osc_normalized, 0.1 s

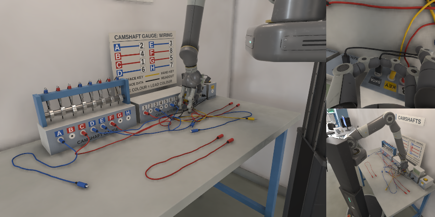R 366 -455 900, -8 -24 -97, 46 86 -25, 0, tips 0 -13 159, 30 94 176, 0 7 161, -30 95 176. Base. Camera 230 698 1255, 25 -91 -33, -97 -25 -4

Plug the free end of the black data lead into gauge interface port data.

[0.000, 0.000, 0.000, 0.000, 0.000, 0.000, 1.00, 0.000, 0.000, 0.000, 0.000, 0.000, 0.000, 0.000, 0.000, 0.000, 0.000, 0.000, 0.000, 0.000, 0.000, 0.000]
